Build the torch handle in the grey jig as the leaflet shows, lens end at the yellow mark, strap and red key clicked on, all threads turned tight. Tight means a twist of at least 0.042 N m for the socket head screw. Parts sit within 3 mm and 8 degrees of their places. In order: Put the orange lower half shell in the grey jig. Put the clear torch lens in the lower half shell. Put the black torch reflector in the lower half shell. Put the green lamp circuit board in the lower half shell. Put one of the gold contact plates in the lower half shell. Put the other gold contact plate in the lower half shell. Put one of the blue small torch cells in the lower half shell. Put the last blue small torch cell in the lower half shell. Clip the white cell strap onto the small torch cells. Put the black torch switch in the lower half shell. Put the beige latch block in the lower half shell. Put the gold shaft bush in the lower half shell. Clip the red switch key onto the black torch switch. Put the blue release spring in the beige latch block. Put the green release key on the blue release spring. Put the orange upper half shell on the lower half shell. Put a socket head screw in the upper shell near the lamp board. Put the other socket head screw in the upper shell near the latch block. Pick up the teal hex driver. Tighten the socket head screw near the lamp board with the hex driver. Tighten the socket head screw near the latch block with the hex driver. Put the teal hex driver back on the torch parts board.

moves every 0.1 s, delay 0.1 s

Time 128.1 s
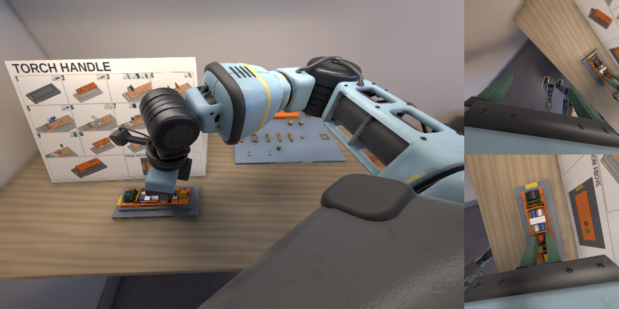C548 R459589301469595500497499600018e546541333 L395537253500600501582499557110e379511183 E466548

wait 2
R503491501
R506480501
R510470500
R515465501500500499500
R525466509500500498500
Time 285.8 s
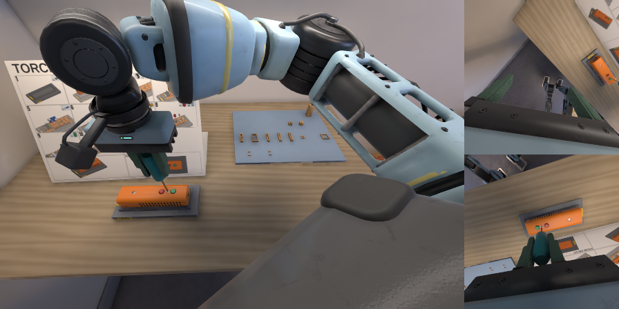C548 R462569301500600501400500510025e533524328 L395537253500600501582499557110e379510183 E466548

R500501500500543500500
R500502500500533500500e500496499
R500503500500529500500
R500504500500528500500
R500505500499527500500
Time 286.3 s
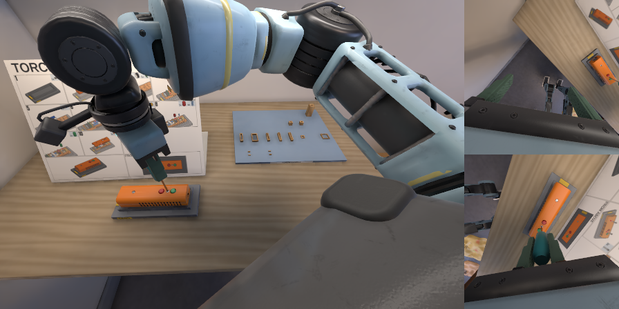C548 R462568301500600501435499576025e533522328 L395537253500600501582499557110e379510183 E466548

R500505500499525500500e502497500
R500505500500525500500
R500505499500525500500
R499505500500524500500
R499505500499524500500
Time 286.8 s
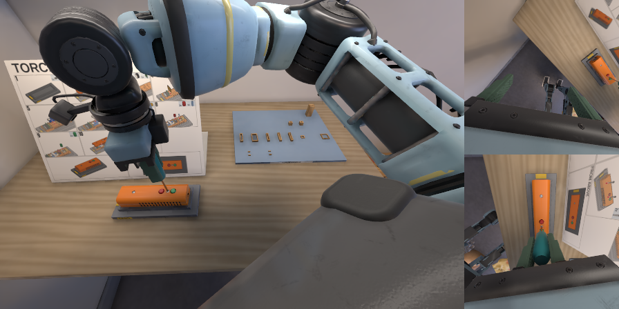C548 R462568301499600501480499598025e534520328 L395537253500600501582499557110e379510183 E466548

R499505500499524500500
R500505500499524500500e500496499
R500505500500525500500
R500505500500525500500
R500505500499524500500
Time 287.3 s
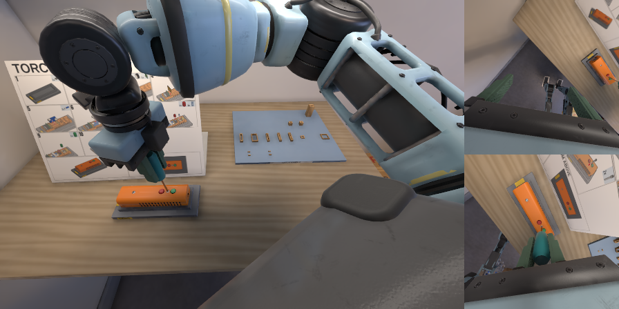C548 R462569301499600501527499596025e534518327 L395537253500600501582499557110e379510183 E466548

R499505500499524500500
R499505500500524500500
R499505500500524500500e500497499
R500505500500524500500e502494499
R500505500500525500500
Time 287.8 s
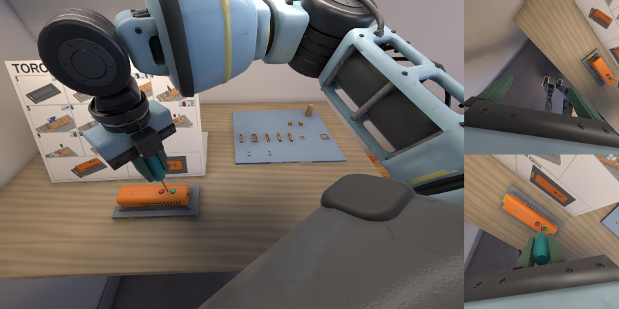C548 R462569301500600501567499574025e534516327 L395537253500600501582499557110e379510183 E466548

R500505500499525500500
R499505500499523500500
R499505500500517500500
R500500500500492500500
hold
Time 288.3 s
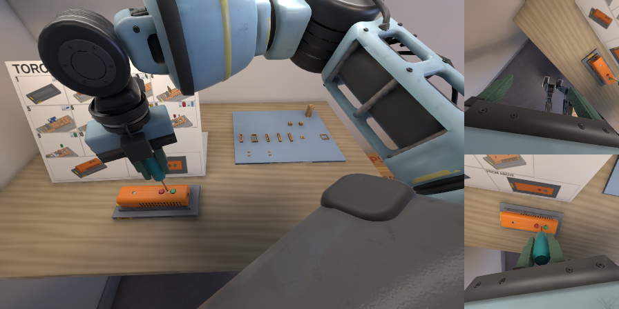C548 R462569301500600501592500540025e534514326 L395537253500600501582499557110e379511183 E466548

hold
hold
hold
R500502500
R500504500500501500500
R500505500500504500500
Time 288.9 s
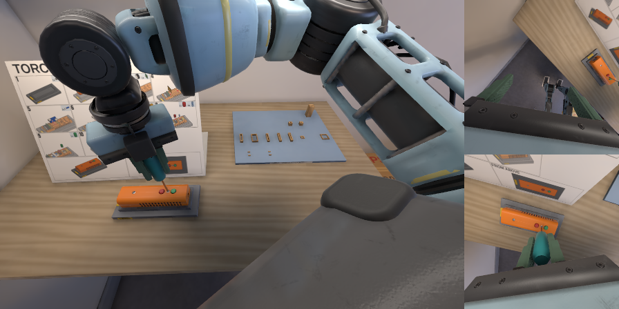C548 R462569301500600501586500550025e534515327 L395537253500600501582499557110e379511183 E466548

R500505500500507500500
R500505500500509500500
R500505501499509500500
R500500500500497500500
R500500500
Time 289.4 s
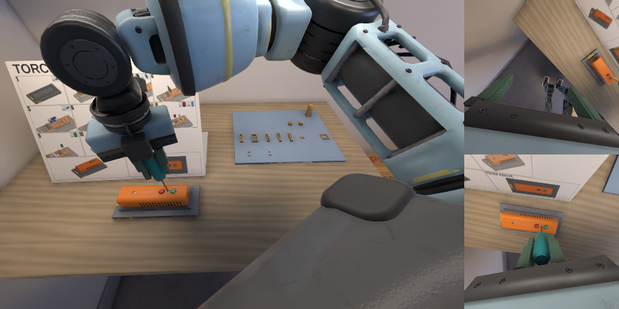C548 R462569301499600501592500540025e534515327 L395537253500600501582499557110e379511183 E466548

hold
hold
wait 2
R500500501500498500500
R500499500500487500500
R500499500500477500500
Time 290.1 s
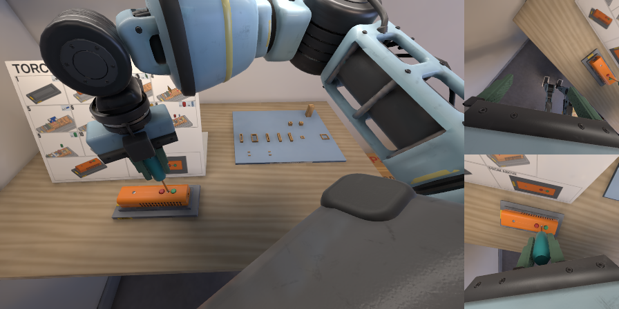C548 R462569301500600501588500548025e534515327 L395537253500600501582499557110e379511183 E466548

R500499500500482500500
R500498500
R499497500
R499495500
hold
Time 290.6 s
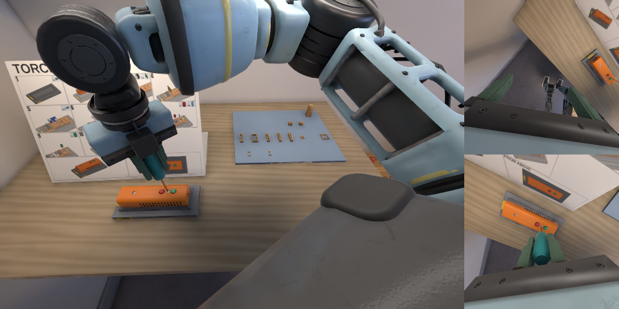C548 R462568301500600501576500565025e534516327 L395537253500600501582499557110e379511183 E466548

hold
hold
R503493503500499500500
R509486507500496500500e511492501
R521485517500491500500e524493505
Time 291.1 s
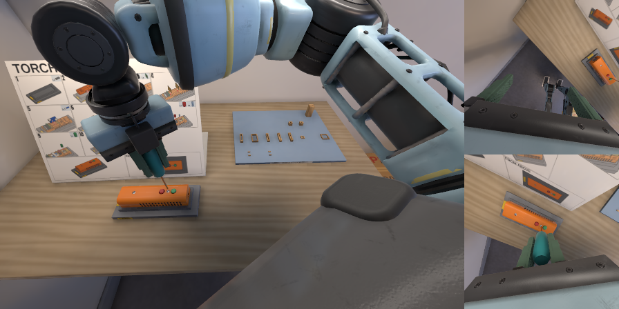C548 R463565302499600501575500566025e535516327 L395537253500600501582499557110e379510183 E466548

R534488527500486499500e539500510
R544493535500481500500e548506511
R549497539500479500500e553509509
R550499540500479499500
R550500540500478499500
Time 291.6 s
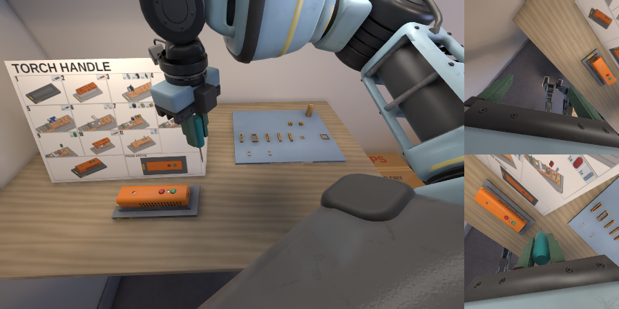C548 R484560319499600500550500586025e557516331 L395537253500600501582499557110e379511183 E466548

R550500541500478499500
R551500541500478499500e549510494
R551500541500478500500
R550499540501478500500
R549500540501478500500
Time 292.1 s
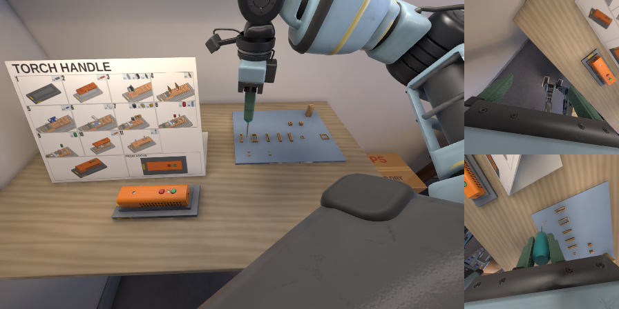C548 R512561342499600500510500599025e584524330 L395537253500600501582499557110e379511183 E466548

R549500541500478499500e531506488
R550500541500478499500
R549499541501478500500
R550500541501479500500
R550500540501479499500
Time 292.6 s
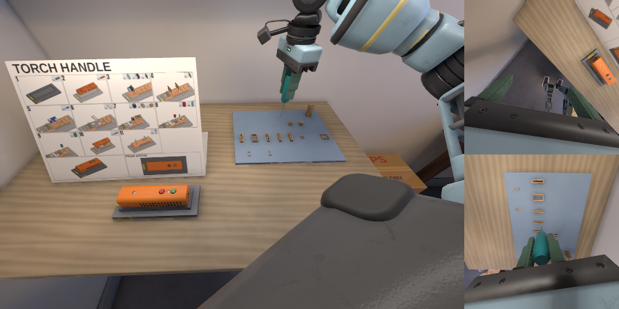C548 R540561364499600500469500595025e601528324 L395537253500600501582499557110e379511183 E466548

R549500540501478499500
R548501541500478500500e503497497
R543503537500480500500
R537505531501483499500
R528509524501487499500
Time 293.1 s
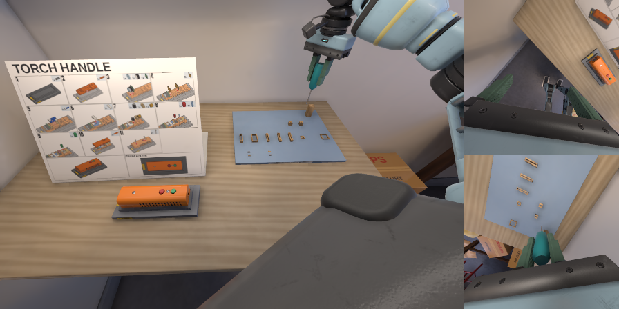C548 R567562385500600499435501576025e604529322 L395537253500600501582499557110e379511183 E466548

R518512517501492500500
R509512509501496500500
R502510503
hold
R499501500
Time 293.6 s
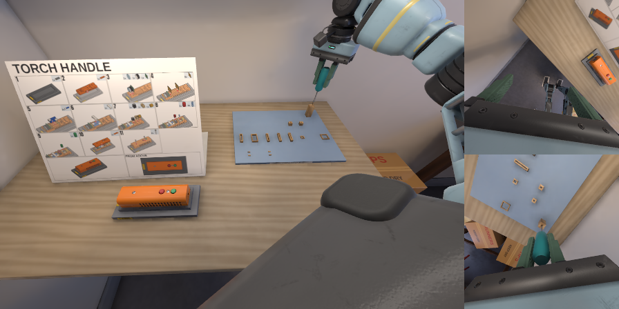C548 R574568391500600499427500569025e604531323 L395537253500600501582499557110e379511183 E466548

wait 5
R500501500
R500501500501499500500
R500502500
R500504500
R500505500
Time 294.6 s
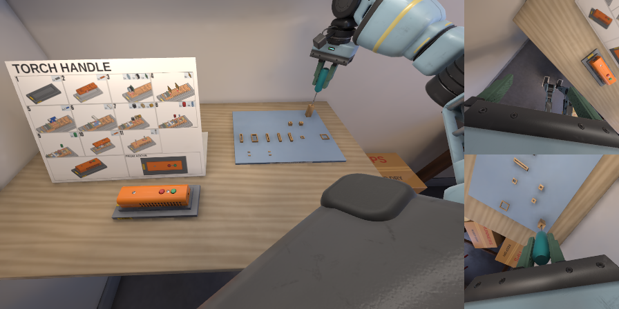C548 R574568391500600500427500568025e604531322 L395537253500600501582499557110e379511183 E466548

R500505500
R500504500
hold
hold
R500500500
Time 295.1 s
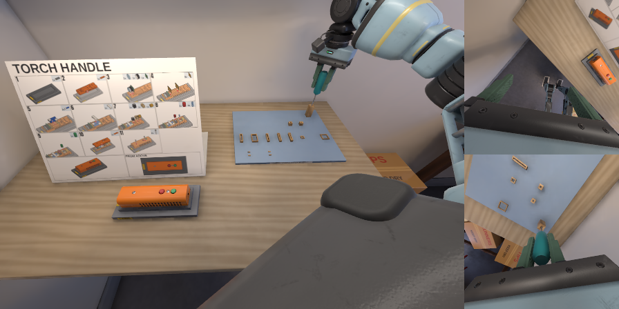C548 R574570391500600500427500568025e604532322 L395537253500600501582499557110e379511183 E466548

hold
R500504500
R500510500
R500514500
R500517500
R500516500
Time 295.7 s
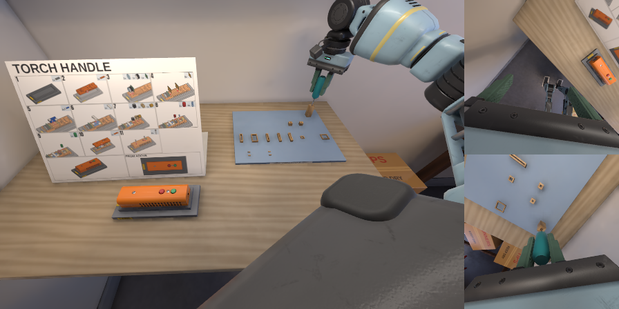C548 R574575391500600500427500568025e605533322 L395537253500600501582499557110e379511183 E466548

R500511500
R500506500500500500520
hold
hold
hold
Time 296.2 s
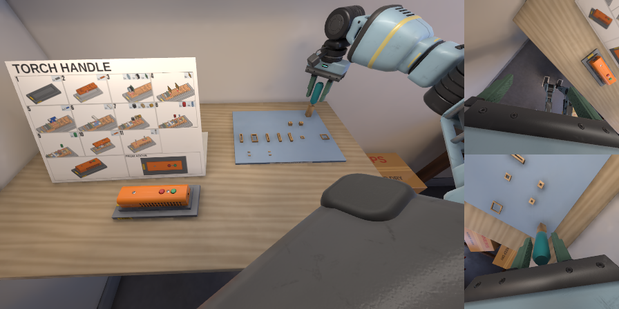C548 R574580391500600500427500568044e606535322 L395537253500600501582499557110e379511183 E466548

hold
hold
hold
hold
hold
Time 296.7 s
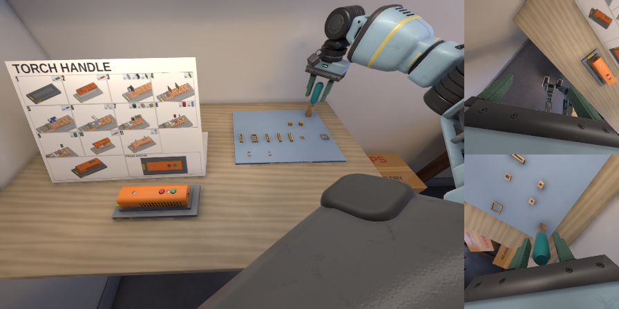C548 R574580391500600500427500568045e606535322 L395537253500600501582499557110e379511183 E466548

R500490500
R500478500
R500466500
R500460500e492484502
R500461500
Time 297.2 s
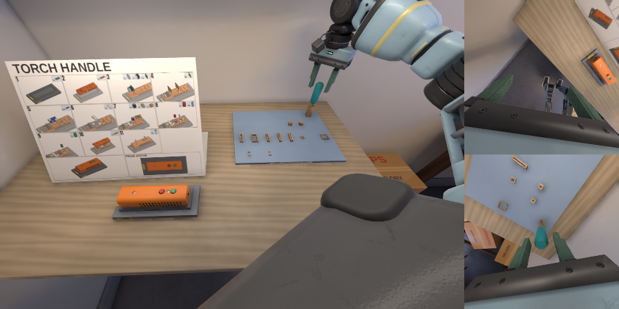C548 R574568391500600500427500568045e604533322 L395537253500600501582499557110e379511183 E466548

R500467500
R500478500
R500487500
R500494500
R500498500
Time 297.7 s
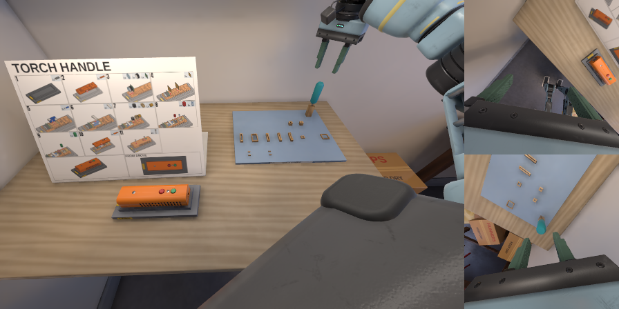C548 R574555391500600500427500568045e601526324 L395537253500600501582499557110e379510183 E466548

hold
hold
hold
hold
hold
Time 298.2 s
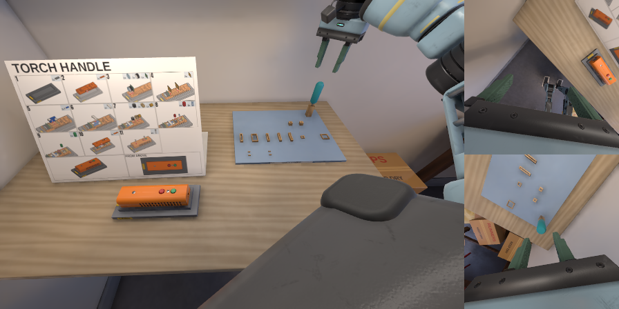C548 R574554391500600500427500568045e601526324 L395537253500600501582499557110e379510183 E466548

hold
hold
hold
hold
hold
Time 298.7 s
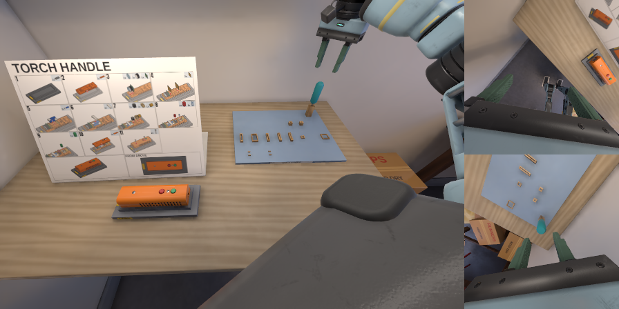C548 R574554391500600500427500568045e601526324 L395537253500600501582499557110e379510183 E466548

done
